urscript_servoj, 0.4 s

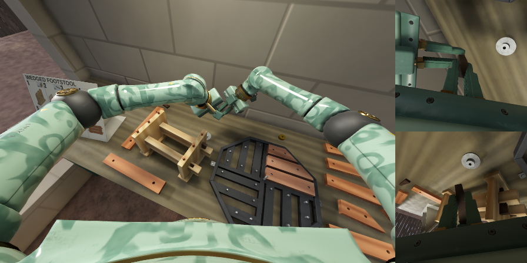R joints 72 26 -73 64 123 -82 107, 569 -94 171, -1 57 -82, -82 -48 -32, 14. L joints 81 15 -89 87 75 -63 -62, 546 -64 205, 41 -44 -80, -24 79 -56, 10. Torso joints 407. Base. Camera 119 2 616, 61 2 -80, 3 -100 0
servoj([1.2606, 0.4562, -1.2734, 1.1109, 2.1490, -1.4325, 1.8685]) # right
rq_move(222) # right
servoj([1.4053, 0.2559, -1.5555, 1.5156, 1.3170, -1.1022, -1.0832]) # left
rq_move(231) # left
set_torso([0.407])
set_base([0.000, 0.000, 0.0000])

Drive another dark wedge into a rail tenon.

servoj([1.2599, 0.4567, -1.2737, 1.1112, 2.1476, -1.4304, 1.8705]) # right
rq_move(162) # right
servoj([1.4056, 0.2554, -1.5557, 1.5152, 1.3169, -1.1028, -1.0821]) # left
rq_move(255) # left
set_base([0.000, 0.000, 0.0002])
